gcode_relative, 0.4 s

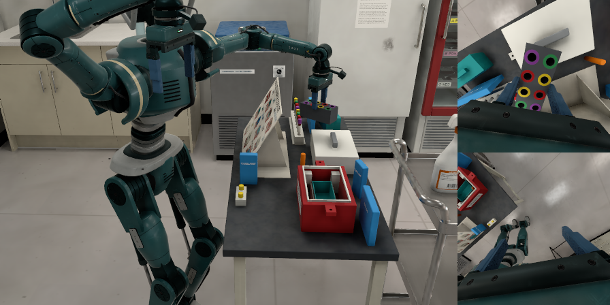R 345 -335 571, 0 0 -100, 0 -100 0, 110. L 397 554 210, 0 1 -100, -22 -98 -1, 56. Base. Camera 915 -1107 880, -44 77 -46, 88 48 -2

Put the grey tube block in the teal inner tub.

T2 G91 G1 X43.7 Y-84.9 Z-0.7 A0.3 B0.2 C-13.3 S49.6
